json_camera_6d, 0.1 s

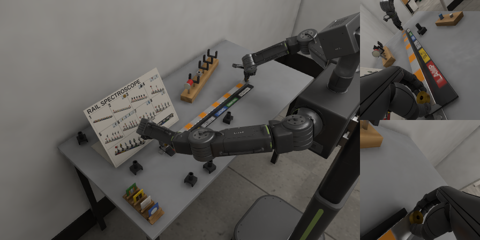R 387 -241 1747, 0 71 70, 39 -65 66, 18, tips 11 24 104, 20 55 106, 5 54 105, -8 36 47, -18 35 43. L -70 108 1401, 0 70 71, -61 56 -56, 18, tips 13 -24 104, 20 -55 106, 5 -55 105, -8 -35 47, -18 -35 43. Base. Camera 1113, -1 -71 -71
{"right": {"position": [0.387, -0.241, 1.747], "rotation": [-0.923, -0.271, 0.273, 0.385, -0.648, 0.657], "gripper": 0.018, "thumb": [0.011, 0.024, 0.104], "index": [0.020, 0.055, 0.106], "middle": [0.005, 0.054, 0.105], "ring": [-0.008, 0.036, 0.047], "little": [-0.018, 0.035, 0.043]}, "left": {"position": [-0.070, 0.108, 1.401], "rotation": [0.792, 0.435, -0.428, -0.611, 0.561, -0.559], "gripper": 0.018, "thumb": [0.013, -0.024, 0.104], "index": [0.020, -0.055, 0.106], "middle": [0.005, -0.055, 0.105], "ring": [-0.008, -0.035, 0.047], "little": [-0.018, -0.035, 0.043]}, "base": [0.000, 0.000, 0.000]}

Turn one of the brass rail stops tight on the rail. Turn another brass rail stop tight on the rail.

{"right": {"position": [0.386, -0.241, 1.747], "rotation": [-0.923, -0.270, 0.273, 0.384, -0.649, 0.657], "gripper": 0.003, "thumb": [0.016, 0.039, 0.100], "index": [0.018, 0.047, 0.103], "middle": [0.005, 0.048, 0.103], "ring": [-0.008, 0.035, 0.048], "little": [-0.018, 0.035, 0.043]}, "left": {"position": [-0.071, 0.108, 1.400], "rotation": [0.793, 0.432, -0.429, -0.609, 0.561, -0.560], "gripper": 0.003, "thumb": [0.012, -0.036, 0.100], "index": [0.019, -0.045, 0.103], "middle": [0.005, -0.048, 0.103], "ring": [-0.008, -0.036, 0.047], "little": [-0.018, -0.035, 0.043]}, "base": [0.000, 0.000, 0.000]}
